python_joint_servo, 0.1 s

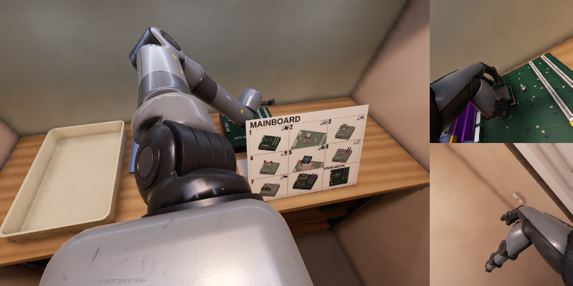R joints -3 30 35 138 -134 53 -93, 513 -296 504, 79 61 -4, 61 -79 8, 96, tips 17 -13 122, 29 106 123, 6 107 125, -18 107 121. L joints -40 91 -9 98 36 -54 131, 310 716 75, 9 7 -99, 12 -99 -5, 16, tips 18 -23 108, 26 -67 109, 6 -45 65, -13 -42 58. Torso joints 745. Head 79 49. Camera 65 77 677, 13 64 -75, 98 -19 0
right.servo_j([-0.049, 0.528, 0.614, 2.404, -2.347, 0.930, -1.631])
right.gripper.move(0.096)
right.move_thumb(0.017, -0.013, 0.122)
right.move_index(0.029, 0.106, 0.123)
right.move_middle(0.006, 0.107, 0.125)
right.move_ring(-0.018, 0.107, 0.121)
left.servo_j([-0.697, 1.594, -0.149, 1.702, 0.631, -0.948, 2.283])
left.gripper.move(0.016)
left.move_thumb(0.018, -0.023, 0.108)
left.move_index(0.026, -0.067, 0.109)
left.move_middle(0.006, -0.045, 0.065)
left.move_ring(-0.013, -0.042, 0.058)
torso.move(0.745)
head.move(1.377, 0.855)

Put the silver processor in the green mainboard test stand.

left.servo_j([-0.707, 1.572, -0.142, 1.706, 0.574, -0.947, 2.332])
left.gripper.move(0.001)
left.move_thumb(0.018, -0.027, 0.107)
left.move_index(0.026, -0.062, 0.107)
left.move_ring(-0.013, -0.041, 0.058)
head.move(1.374, 0.856)
